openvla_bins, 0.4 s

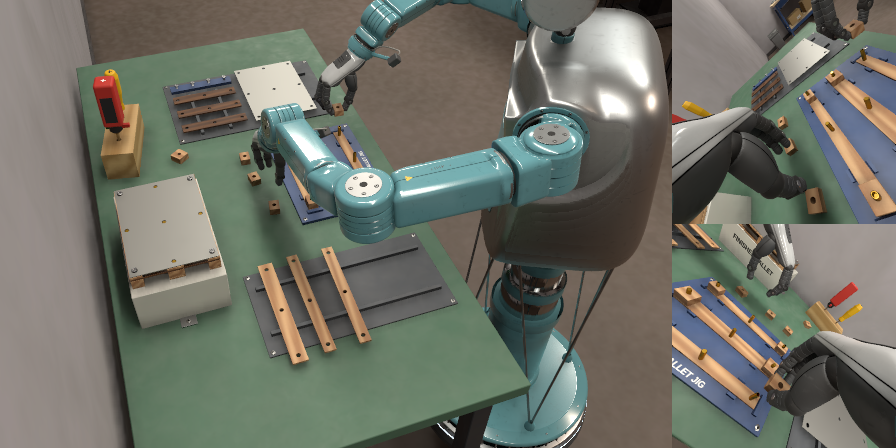R 4 -273 1594, 0 70 71, -94 23 -23, 17, tips 16 31 124, 21 63 125, 4 62 125. L -136 -113 1452, 0 71 70, 50 61 -62, 47, tips 15 -16 125, 21 -77 126, 4 -78 125. Base. Camera 1016, 0 -71 -70

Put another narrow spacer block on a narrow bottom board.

128 128 128 128 128 128 6 128 128 128 128 128 128 128 128 128 96 117 168 129 137 136 125 128 128 128 128 128 128 128 128 128 128 128 128
